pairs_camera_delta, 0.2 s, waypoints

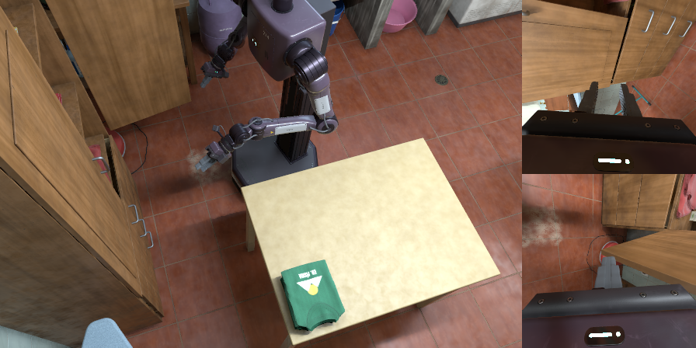R -285 -440 2155, -58 63 52, -65 3 -76, 0. L -241 -27 1761, -75 63 20, 39 18 90, 34. Base. Camera 2505, 3 -46 -89

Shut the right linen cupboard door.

R: position x=-13 y=-35 z=+15 rotation rx=-0.3 ry=-1.1 rz=+0.0 grip=+1 | base forward=+0 left=+0 turn_left=+0.0
